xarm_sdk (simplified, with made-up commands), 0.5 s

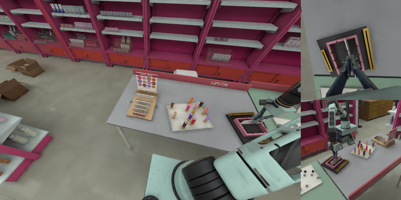R 447 -436 83, 0 0 -100, 96 27 0, 2. Base. Camera -5 152 672, 62 14 -77, 22 -98 0
arm.set_servo_cartesian([447.0, -435.6, 82.9, -179.8, 0.2, 105.8])
arm.set_gripper_position(12)
base.move(0.0, 0.0, 0.0)

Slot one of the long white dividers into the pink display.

arm.set_servo_cartesian([446.9, -435.8, 62.5, -180.3, 0.2, 105.8])
arm.set_gripper_position(0)
